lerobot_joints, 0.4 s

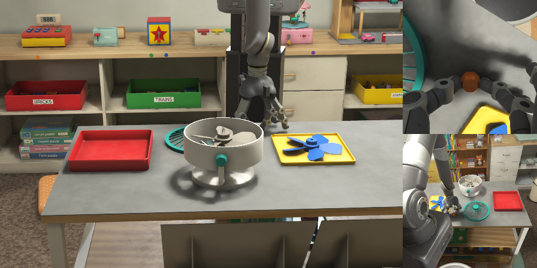R joints -13 57 2 119 -22 6 -99, 461 108 30, 0 0 -100, -67 74 0, 25, tips 0 -25 176, 30 95 176, 0 23 178, -30 95 177. Torso joints 907. Base. Camera 2265 426 747, -89 -25 -38, -27 96 -1
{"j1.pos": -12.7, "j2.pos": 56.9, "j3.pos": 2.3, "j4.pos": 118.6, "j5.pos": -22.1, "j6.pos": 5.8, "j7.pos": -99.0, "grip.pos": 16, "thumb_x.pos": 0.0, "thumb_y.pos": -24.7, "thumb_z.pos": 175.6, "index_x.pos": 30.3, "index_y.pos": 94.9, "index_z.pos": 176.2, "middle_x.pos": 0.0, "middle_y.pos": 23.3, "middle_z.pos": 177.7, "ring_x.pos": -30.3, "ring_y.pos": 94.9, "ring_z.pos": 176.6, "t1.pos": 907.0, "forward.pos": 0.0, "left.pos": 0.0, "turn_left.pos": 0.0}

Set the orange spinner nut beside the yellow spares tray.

{"j1.pos": -13.0, "j2.pos": 58.0, "j3.pos": 2.0, "j4.pos": 118.1, "j5.pos": -22.0, "j6.pos": 4.9, "j7.pos": -98.6, "grip.pos": 6, "thumb_x.pos": 0.0, "thumb_y.pos": -16.1, "thumb_z.pos": 172.5, "index_x.pos": 30.3, "index_y.pos": 94.9, "index_z.pos": 176.1, "middle_x.pos": 0.0, "middle_y.pos": 8.8, "middle_z.pos": 172.2, "ring_x.pos": -30.3, "ring_y.pos": 94.9, "ring_z.pos": 176.6, "t1.pos": 906.9, "forward.pos": 0.2, "left.pos": 0.0, "turn_left.pos": 0.0}
